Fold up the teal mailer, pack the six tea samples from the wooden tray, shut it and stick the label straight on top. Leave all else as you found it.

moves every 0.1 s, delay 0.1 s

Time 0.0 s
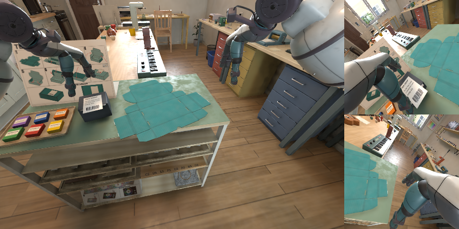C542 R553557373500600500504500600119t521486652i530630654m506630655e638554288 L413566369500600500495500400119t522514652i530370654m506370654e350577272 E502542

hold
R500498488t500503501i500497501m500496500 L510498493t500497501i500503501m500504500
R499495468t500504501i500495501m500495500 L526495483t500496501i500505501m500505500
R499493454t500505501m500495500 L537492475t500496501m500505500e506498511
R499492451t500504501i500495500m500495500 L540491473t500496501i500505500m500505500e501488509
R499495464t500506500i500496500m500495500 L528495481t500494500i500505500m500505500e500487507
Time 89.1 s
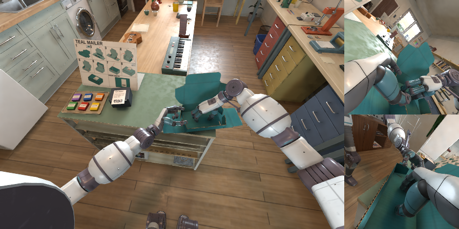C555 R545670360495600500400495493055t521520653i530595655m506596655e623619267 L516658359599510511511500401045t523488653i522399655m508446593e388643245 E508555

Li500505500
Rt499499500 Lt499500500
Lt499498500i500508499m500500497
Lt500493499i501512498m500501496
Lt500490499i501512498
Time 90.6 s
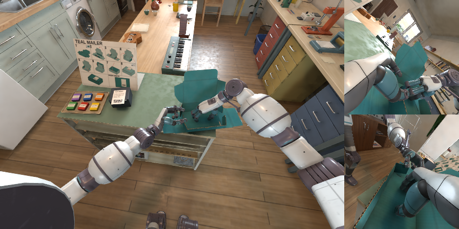C555 R545670360495600500400495493056t520520653i530595655m506596655e623619267 L516657359599510512512500401030t523477653i522407655m509446593e388643244 E508555

Lt496502500
R501503501500500501500 L501505499t496501500i499498500
R501506501499500502500t501501500 L501507499499500500500
R501507500499500502500 L501508499t495501500i499499500
R500507500 L501509499t495501500
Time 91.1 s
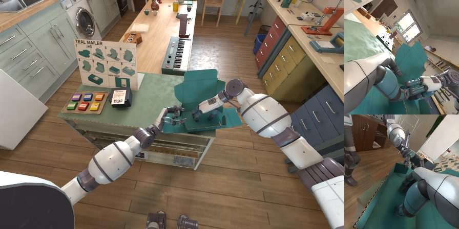C555 R545670361494600500400494493055t522520653i530595655m506596655e623619267 L516657359599510512512500401030t523477654i522407655m509446593e388643244 E508555

Li499499500
L502509500t493503499
L502509500
L502510500t492506499i498497500
L502510500t491508500
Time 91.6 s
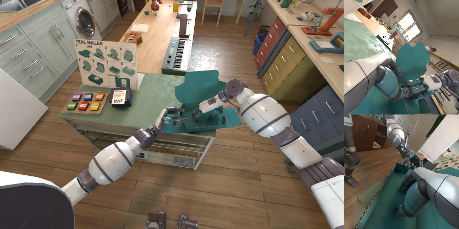C555 R545670361494600499400494493055t521520653i530595655m506596655e623619268 L516658359599510512512500401024t524472653i522410655m509446593e388643244 E508555

L502511500t490509500
Lt489510500i497495500
Lt488511500i497494500
Lt488512500
Lt487513500i497493500
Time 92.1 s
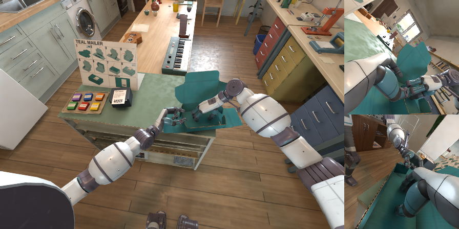C555 R546670361494600499400494493055t521520653i530595655m506596655e623619268 L516658359599510512512500401023t525471652i522411655m509446593e388643244 E508555

Lt486512500
L504507500t485517500i496489500
L504502501t485522499i496484499
Rt501502501 L504499501t485526498i496480499
L503497502t486527496i497479498
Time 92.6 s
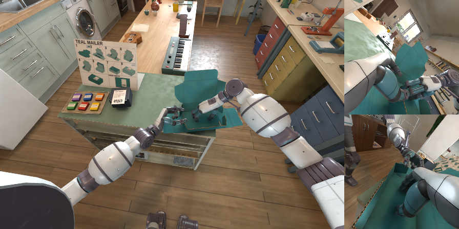C555 R545670361495600499400494493055t521520653i530595655m506596655e623619267 L516657359599510512512500401038t522481654i521401654m509446593e388643244 E508555

L502499502t487525495i497481498
Lt492520496i499483498
Lt498513497i500487498
Rt501500500 Lt502508499i501494499
Lt508487504i502514503m500500499
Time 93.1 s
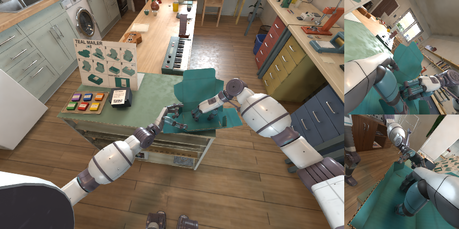C555 R545670361494600499400494493054t522521654i530595655m506596655e623619267 L517656359599510511511499401084t511514649i519374652m509446593e388644244 E508555

Lt509475506i503525504m500501496
Rt500499500 Lt508470505i503528503
Lt504479502i502518501m500500496
Rt499500500 Lt502505499i500489499m500499503
Rt499500500
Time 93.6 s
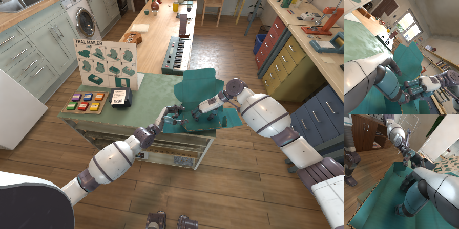C555 R545670361494600499400494493055t522521653i530595655m506596655e622619267 L517656359599510511512500401040t521485655i522403656m509446589e388644244 E508555

L500503501i499485499
L500507500
L500509500
Rt499500500 L500509500
L501509500t498500500
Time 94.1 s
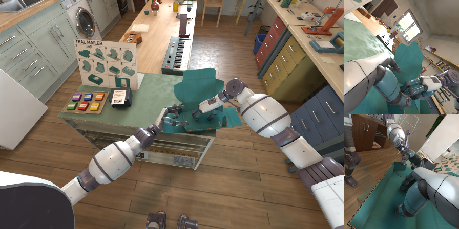C555 R545670361494600499400494493055t522521653i530595655m506596655e623619267 L517657359599510512512500401062t524498653i522386655m509445593e388644244 E508555

Rt499500500
Lt495500500
Li497499499
hold
Lt496496500i498503500
L502509501t496492500i498506500
Lt497489500i498509500
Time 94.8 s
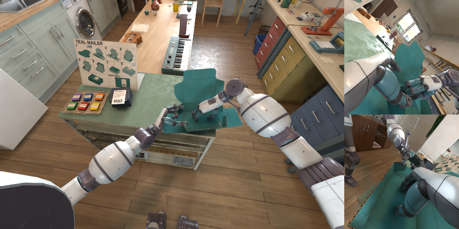C555 R545670361494600499400494493055t521520653i530595655m506596655e623619268 L516658359599510512512501401061t525498654i523388655m509445593e388643245 E508555

L502510500t496490499i498510499
Lt496491499i498510499
L503509500t495491499i497504499
Rt500501500 L503509500t495497500i497504500
L503509500t495498500i497502500
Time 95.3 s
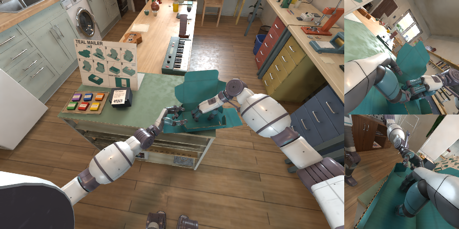C555 R545670361494600499400494493055t521520653i530595655m506596655e623619268 L516659359599510512512501401037t526481653i524403654m509445593e388643245 E508555

Lt496499500i498503500
L503509500t496490499i499509499m500500497
Lt497485498i500514498m500501496
Lt497491499i499507499
Rt501501501 L502506500t496500500i498497500m500500496
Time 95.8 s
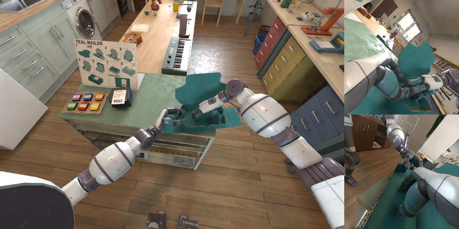C555 R545670361494600499400494493055t521520653i530595655m506596655e623619267 L517660359599511512512501401018t526470652i524417654m509446590e388644245 E508555

Lt496507501i498491501m500500496
Lt497508501i498490501m500500496
Lt497508500i498491501m500500496
Lt497507500i498492501m500499499
Li498492501m500500501
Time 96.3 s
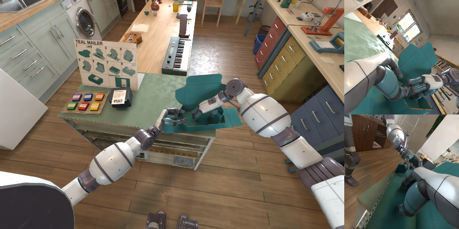C555 R545670361494600499400494493055t521521654i530595655m506596655e623619268 L517660359599510512512501401019t525470653i523416653m509446584e388644244 E508555

Lm500500503
Lt497504501m500500504
Rt500500499 Lt497504501m500500504
Li498494500
Lm500500503
